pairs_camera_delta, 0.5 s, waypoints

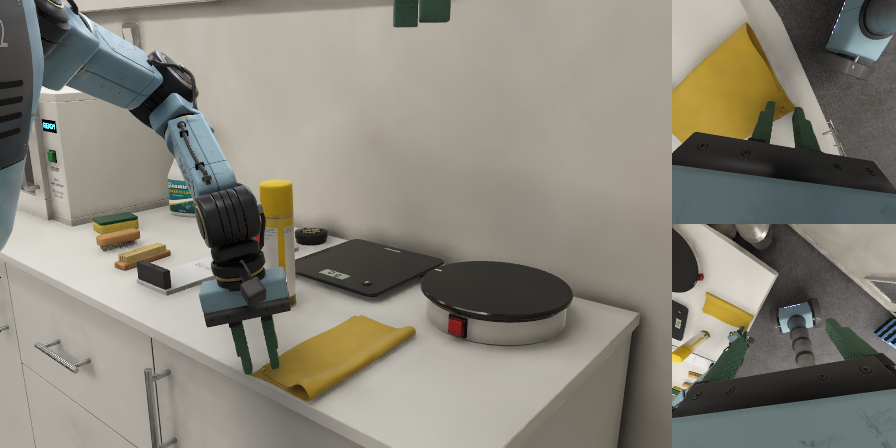R 64 -167 490, 1 96 27, 6 27 -96, 110. L -103 187 859, 17 94 28, -98 19 -6, 26. Camera 432, -1 -96 -27

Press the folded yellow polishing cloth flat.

R: position x=+0 y=+0 z=+0 | L: position x=-22 y=-2 z=-4 rotation rx=-1.7 ry=-3.5 rz=+12.7
